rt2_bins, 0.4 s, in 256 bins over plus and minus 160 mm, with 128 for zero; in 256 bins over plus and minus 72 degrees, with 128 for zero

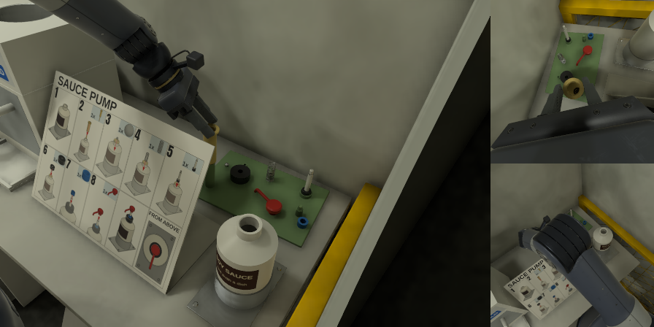R 624 -31 192, 31 -53 -79, -86 -50 0, 40. Base. Camera 149 -397 613, 65 37 -66, 54 -84 7

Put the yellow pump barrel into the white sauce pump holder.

0 128 128 141 128 128 128 170 128 128 128
